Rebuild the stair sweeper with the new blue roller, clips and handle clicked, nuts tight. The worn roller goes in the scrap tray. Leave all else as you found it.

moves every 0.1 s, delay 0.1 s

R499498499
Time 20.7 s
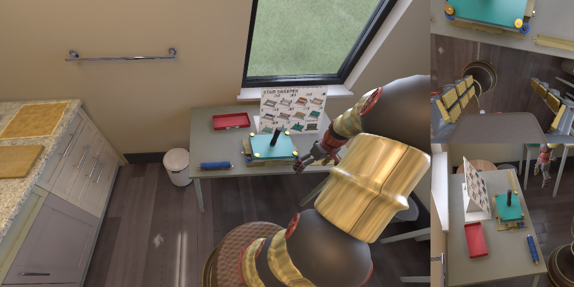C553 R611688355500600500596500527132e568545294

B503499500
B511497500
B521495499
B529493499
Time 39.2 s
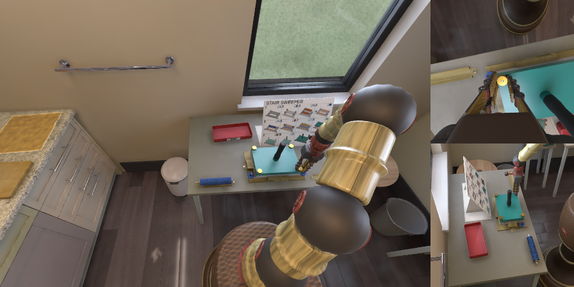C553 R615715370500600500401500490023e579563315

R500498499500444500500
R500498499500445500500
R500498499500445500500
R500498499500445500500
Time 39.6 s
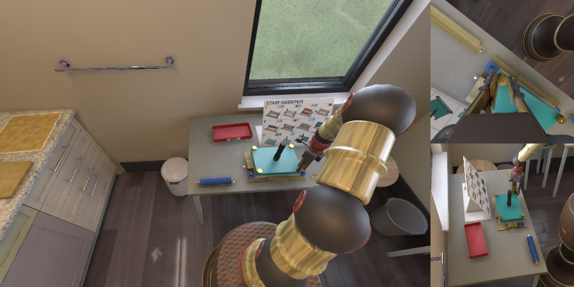C553 R615715370500600500441500419023e580563315

R500498499500445500500
R500498499500444500500
R500498499500444500500
R500498499500445500500
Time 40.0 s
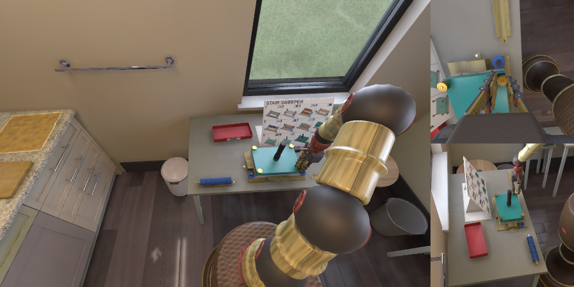C553 R615715370500600500520500402023e580563315

R500498499500445500500
R500498499500444500500
R500498499500444500500
R500498499500445500500
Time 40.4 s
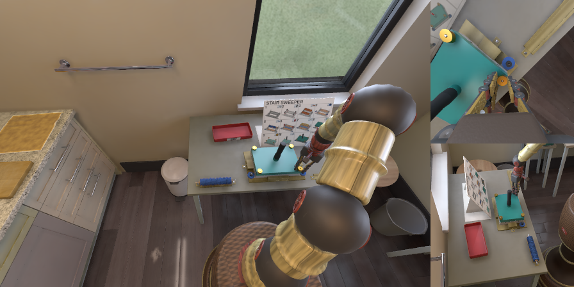C553 R615714370500600500586500448023e580563315

R500498499500445500500
R499498499500445500500
R499498499500445500500
R499498499500444500500
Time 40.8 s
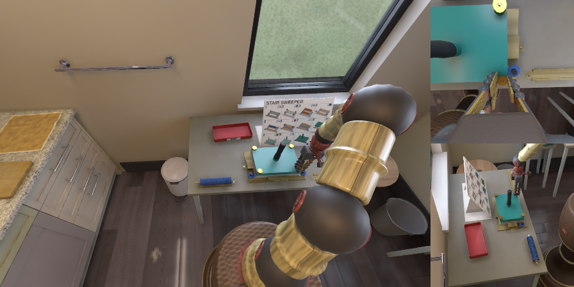C553 R615714370500600500596500527023e579563315

R499498499500444500500
R499498499500445500500
R499498499500445500500
R499498499500444500500
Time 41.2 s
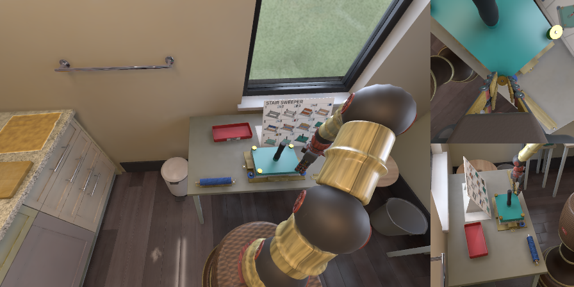C553 R615714370500600500545500589023e579563315

R499498499500444500500
R499498499500445500510
R499498499500445500500
R499498499500448500500
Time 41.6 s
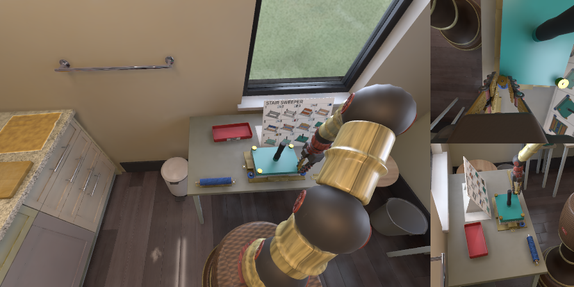C553 R615714370500600500464500593023e579563315

R499498499500467500500
R499498499500492500500
R499499499500522500500
R500499499501544500500
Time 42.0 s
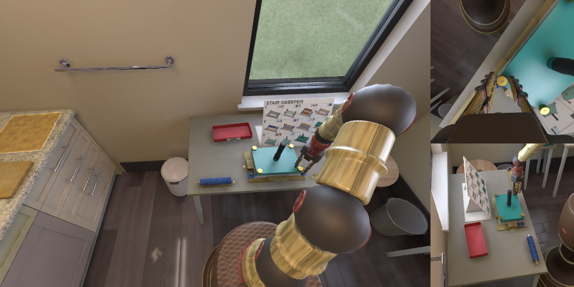C553 R615714370500600500436500576033e579563315

R500498498501554500500
R500498498500555500500
R499498499500555500500
R499498499500555500500
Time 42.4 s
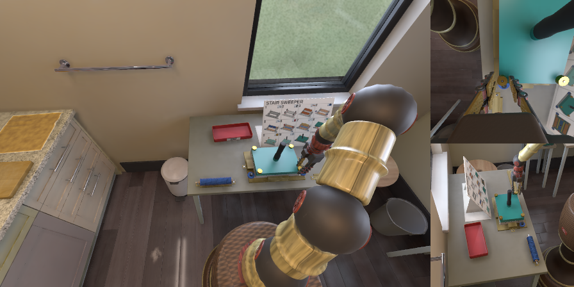C553 R615714370500600500509500600033e579563315

R499498499500556500500
R499498499500556500500
R499498499500555500500
R500498499500555500500
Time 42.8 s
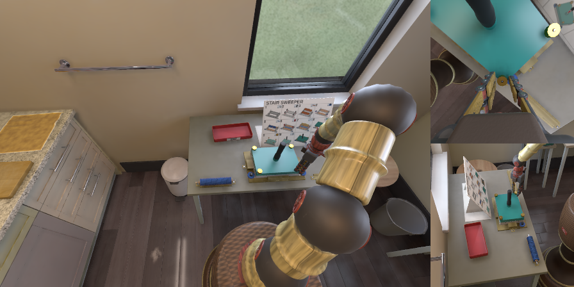C553 R615714370500600500580500561033e579563315

R500498499500555500500
R500499498500555500500
R499499498500556500500
R499498499500556500500
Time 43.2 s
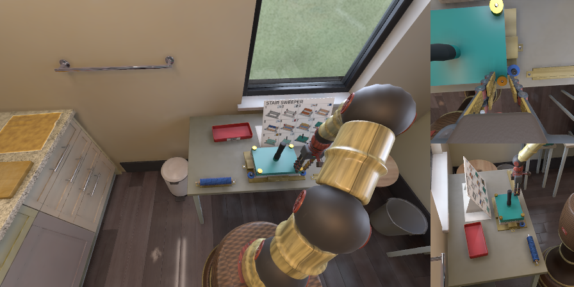C553 R615715370500600500598500483033e579563315

R499498499501555500500
R499498499501555500500
R499498498500555500500
R500498499500555500500
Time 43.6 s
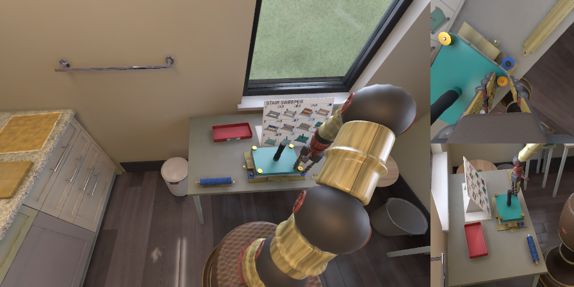C553 R615714370500600500554500416033e579563315

R500498499500555500500
R499498499500556500500
R499498499501556500500
R499498499501555500500
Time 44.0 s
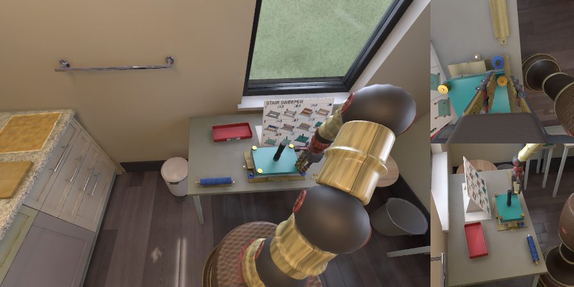C553 R615714370500600499474499403033e579563315

R500498499500555500500
R499499499500555500500
R499499499500555500500
R499498499500556500483
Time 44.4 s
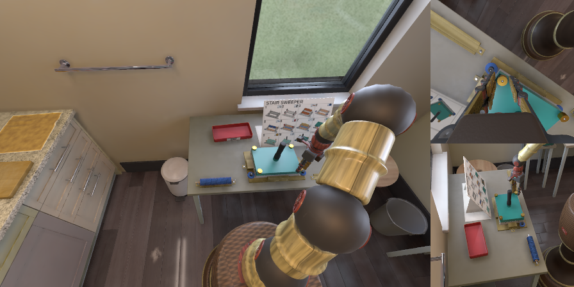C553 R615715370500600500411500454033e579563315

R500498499501556500500
R499498498501551500500
R499498498500532500500
hold
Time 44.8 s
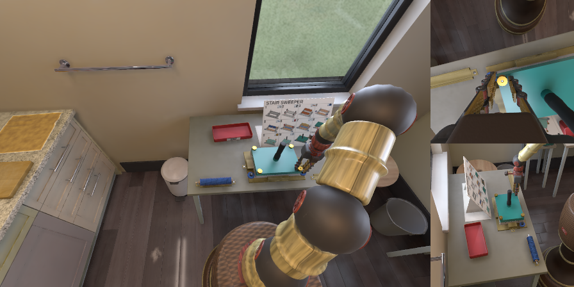C553 R615714370500600500404499528025e579563315

hold
R500498499500500500500
hold
R500498499500500499490
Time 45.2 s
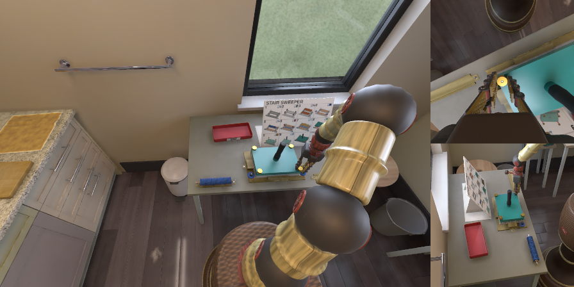C553 R615714370499600500405499532023e580563315

hold
hold
hold
hold
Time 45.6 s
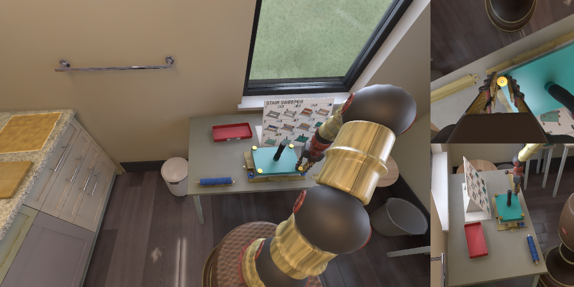C553 R615714370500600500405500532023e580563315

R500498499500477500500
R500498499500454500500
R499498499500446500500
R499498499500445500500
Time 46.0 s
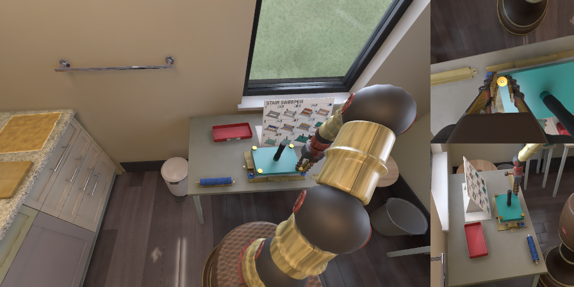C553 R615714370500600500401500489023e579563315

R499498499500445500500
R499498499500445500500
R499498499500445500500
R499498499500444500500
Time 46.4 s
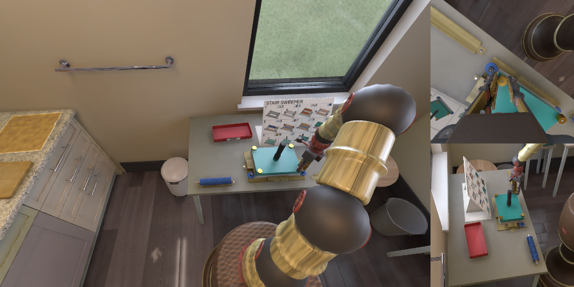C553 R615714370500600500440500420023e579563315

R499498499500444500500
R498498499500445500500
R498498499500445500500
R499498499500445500500
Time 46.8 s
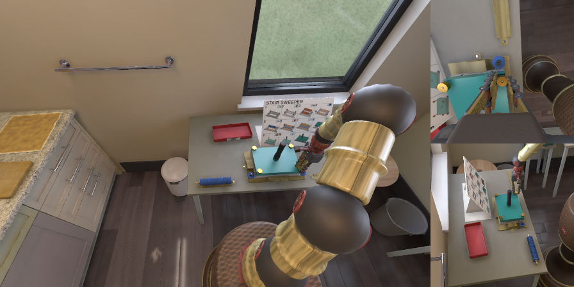C553 R615714370500600500519500402023e579563315

R499498499500445500500
R499498498500445500500
R499498498500445500500
R499498498500445500500
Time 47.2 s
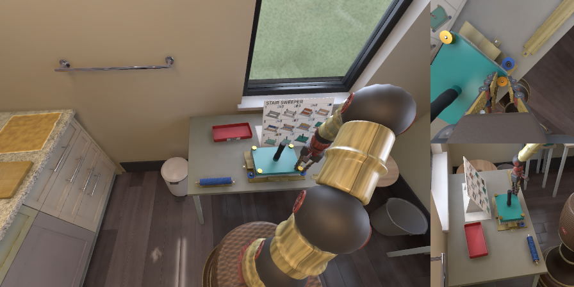C553 R615714370500600500585500447023e579563315

R499498498500444500500
R499498498500444500500
R499498499500445500500
R499498499500445500500
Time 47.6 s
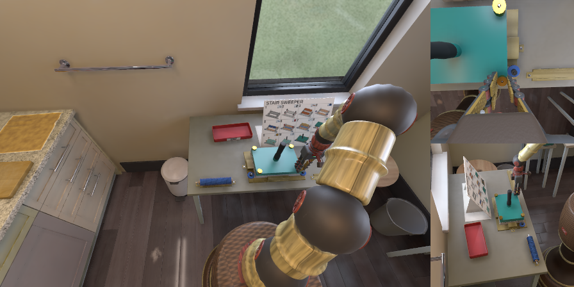C553 R615714370500600500596500527023e579563315

R500498499500445500500
R500498499500445499500
R500498499500445499500
R500498499500448500500
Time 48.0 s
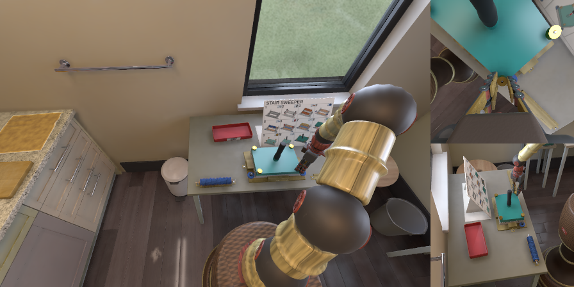C553 R615714370500600500546500589023e579563315

R500496499500467500500
R500494499
hold
hold
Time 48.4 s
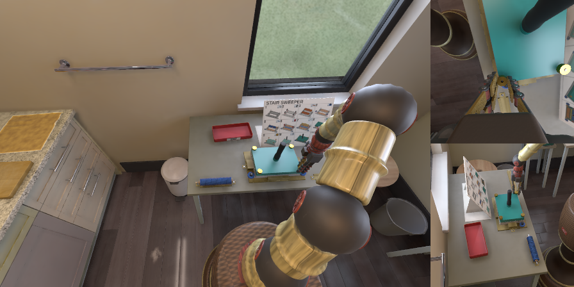C553 R615713370500600500508500600023e579562315

hold
R499490499
R499481501
R496477510500506500500
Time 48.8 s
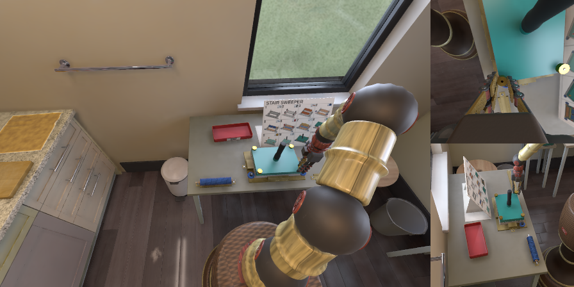C553 R615711370500600500509500600023e578560313

R491479521500513500500
R487484535500516500500
R484490545500517500500
R482494548500517500500
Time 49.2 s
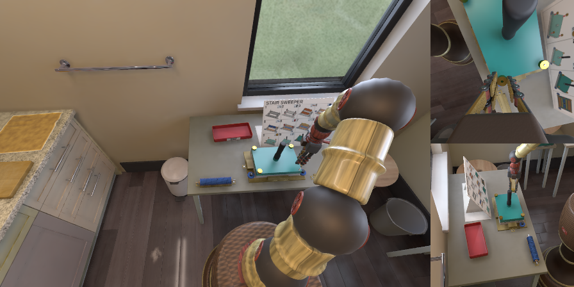C553 R611703383500600500527500596023e574561319

R482494548501517500500
R479494545501517500500
R475493543502517500500
R468494539501517500500
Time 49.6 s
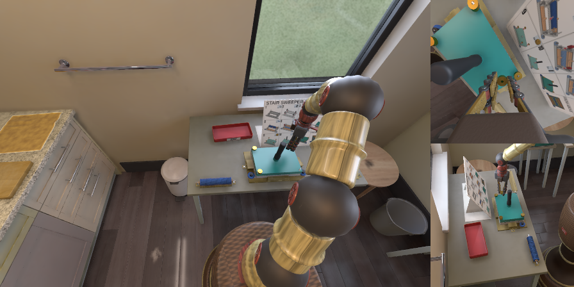C553 R602702403500600499551501586023e570567328

R463493535501517500500
R457494528501517501500
R453493522501517501500
R451494514501517500500
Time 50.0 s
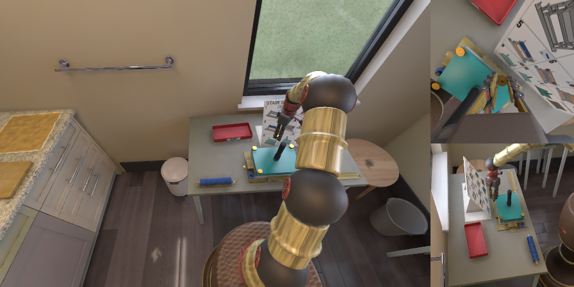C553 R586700417500600499571500570023e562569334

R449495510501517500500
R449501506501517501500
R450509505500518501500
R456522503500518501500
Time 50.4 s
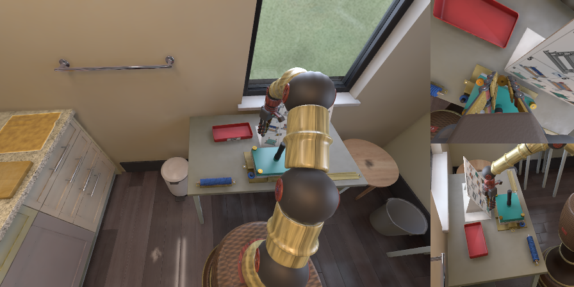C553 R565700422501600500587499550023e552570337

R463532503500517501500
R473541501501517501500
R482544501501517500500
R490542499501517500500
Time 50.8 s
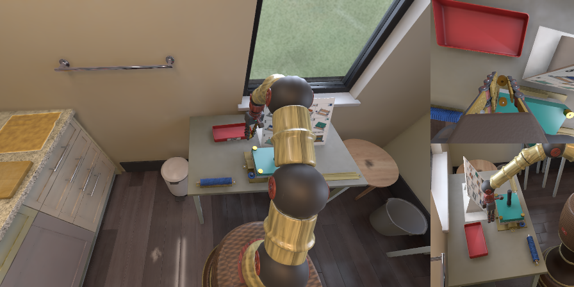C553 R551715423500600499597500525023e546579344

R495535499501517500500
R499526499501516501500
R500518499501513501500
R500511498500508500500
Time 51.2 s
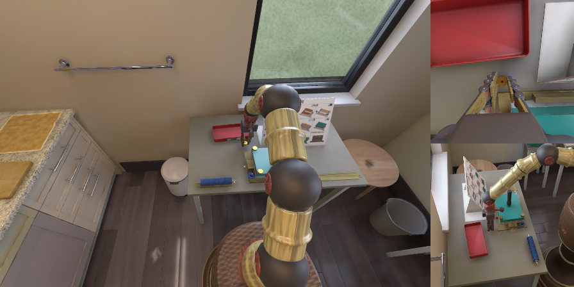C553 R548730423500600500600500501023e546587348

R500507498
R500503499
hold
hold
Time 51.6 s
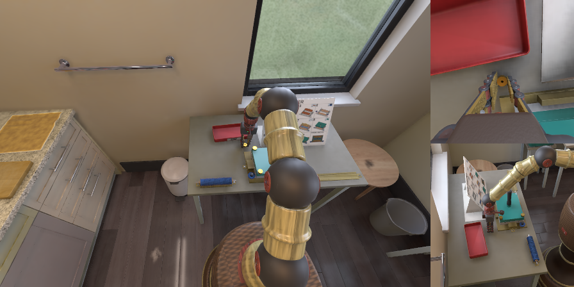C553 R549733424500600500600500496023e546589349

R500500498500500500512
hold
hold
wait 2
R500498499
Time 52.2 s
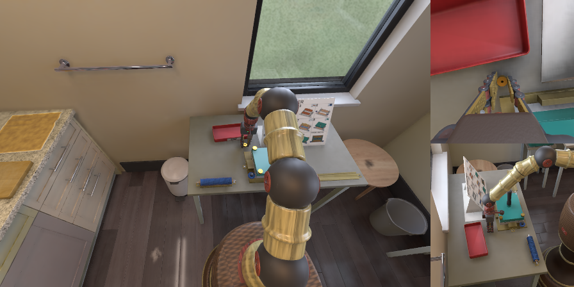C553 R549734423500600499600500496029e546589349

hold
hold
hold
hold
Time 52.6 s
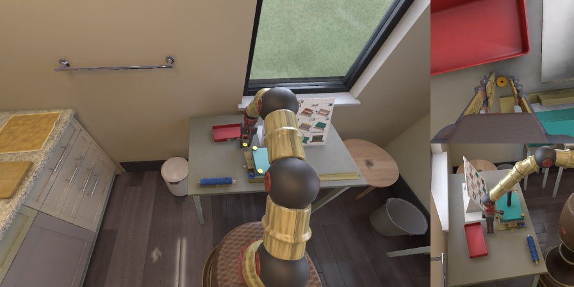C553 R549733423500600499600500496035e546589349

R499490499501501500507
R500480499501503500500
R501467498500509500500
R504459496500516500500
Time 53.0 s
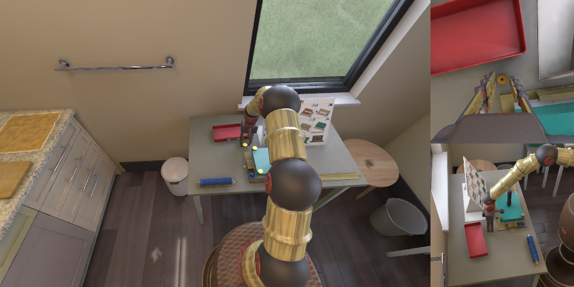C553 R549726423500600500600500490036e546584346

R511454494500519500500
R519455490499520500500
R529464486499520500500
R539476483500520500500
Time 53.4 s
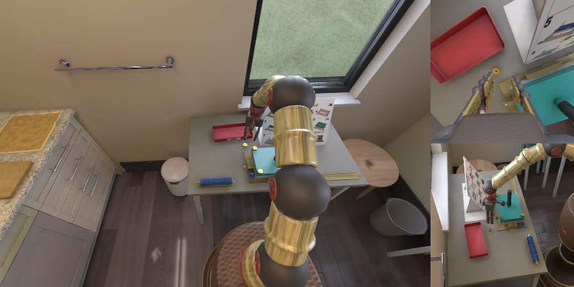C553 R557708420500600500592500462042e550572338

R545488480500520500500
R548494481500519500500
R549498483499519500500
R549498486499519499500
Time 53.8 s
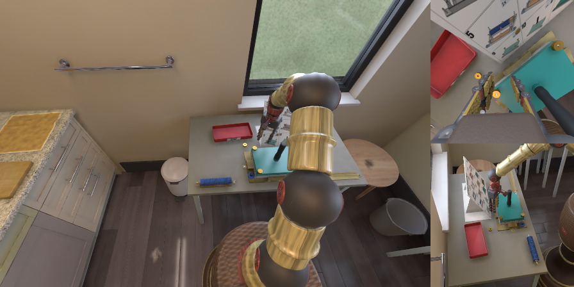C553 R577706412499600500577501436042e560568333

R549498488500520499500
R549497491500520499500
R549498494500519499500
R547499496500519499500
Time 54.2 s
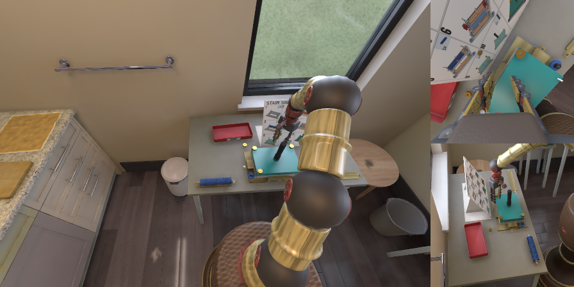C553 R598705409500600500555500417042e570570332

R539502496500519500500
R530504497500519500500
R518506498500520499500
R508505499500521499500
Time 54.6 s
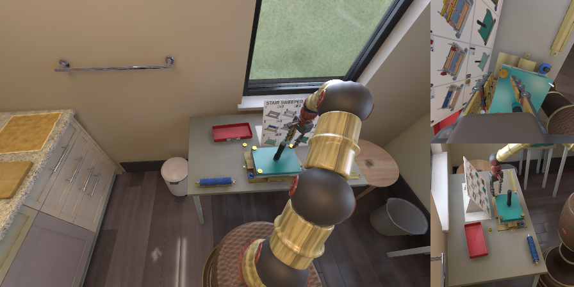C553 R612708408499600500528500404042e577574332

R502503498500529499500
R500499498500538499500
R499498498500543500500
R499498499500541500500
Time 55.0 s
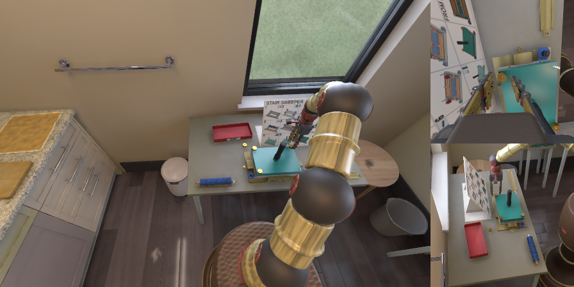C553 R613709408500600500476500403042e578574333

R499498499500526500500
R499498499
hold
hold
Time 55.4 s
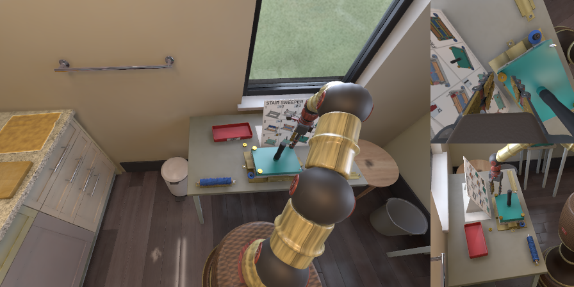C553 R613709408500600499455499411042e578574333

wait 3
R499505499
R499512499501500500471
R499514499
R500509499
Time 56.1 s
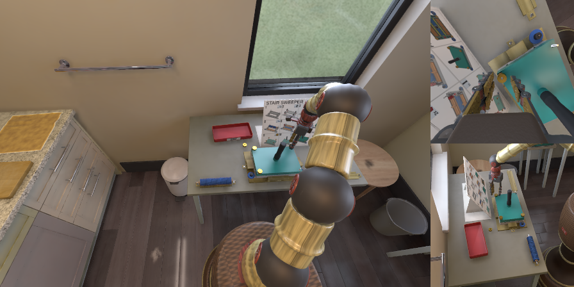C553 R613713408499600500455500411042e578577334

R499504498500500499500
hold
hold
hold
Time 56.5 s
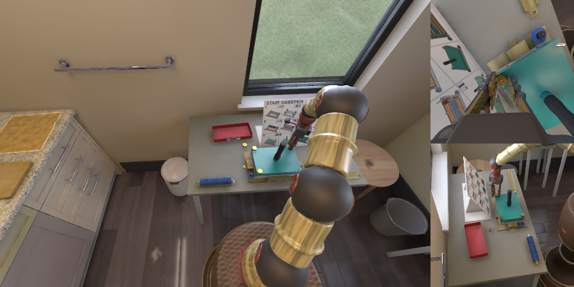C553 R612715408500600500455500411024e578578335

hold
hold
hold
hold
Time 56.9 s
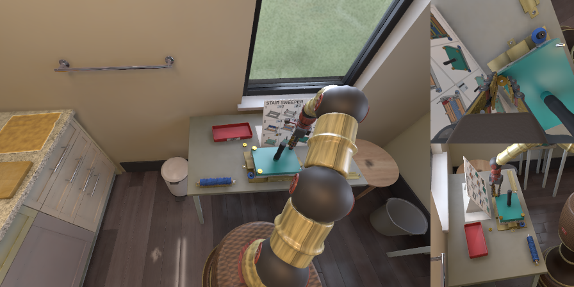C553 R612715408500600500455500411023e578578335

R499497500
hold
hold
hold
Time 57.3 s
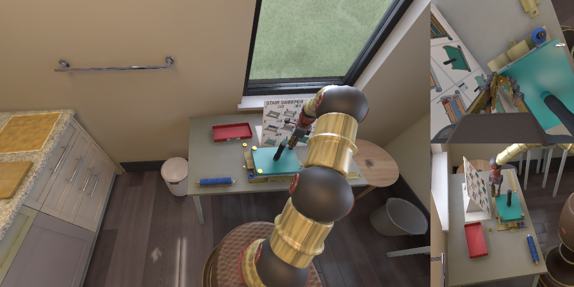C553 R612715408500600500455500411023e578578335

R500496499500487500500
R500496499500471500500
R499497499500459500500
R499496499500452500500
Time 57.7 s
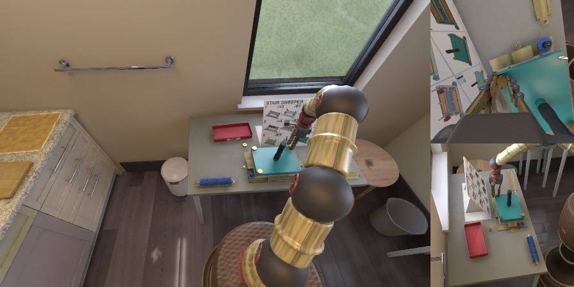C553 R612715408500600500490500400023e578578335

R499496499500449500500
R499497499500448500500
R499497499500448500500
R499497499500449500500
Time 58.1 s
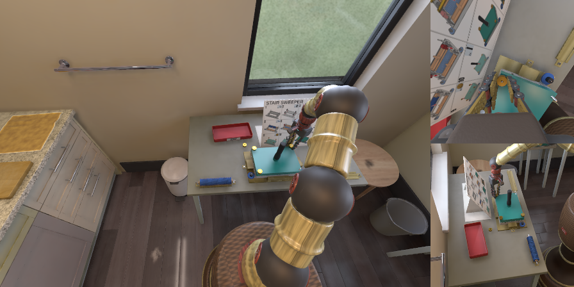C553 R612715408500600500562500422023e578578335

R499497498500449500500
R499497498500448500500
R499497498500448500500
R499497498500448500500
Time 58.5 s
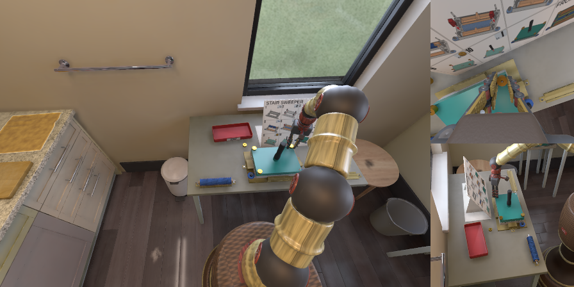C553 R612715408500600500599500487023e578577334

R499497498500448500500
R499497498500449500500
R499497499500449500500
R499497499500448500500
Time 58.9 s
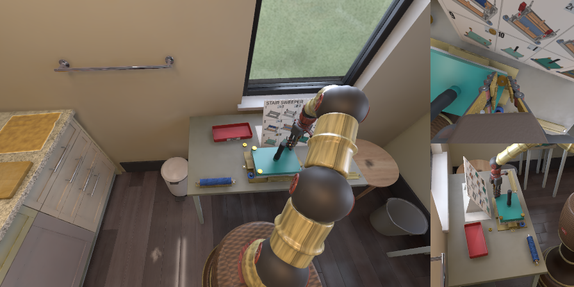C553 R612715408500600500580500560023e578578334

R499496499500448499500
R499496499500448499500
R500497499500448500500
R500497499500448500500
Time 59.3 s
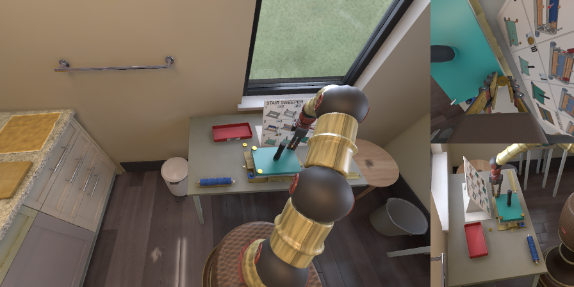C553 R612715408500600500515500599023e578578335

R500497499500449500500
R500497499500449499510
R500496499500448499500
R499497499500451500500
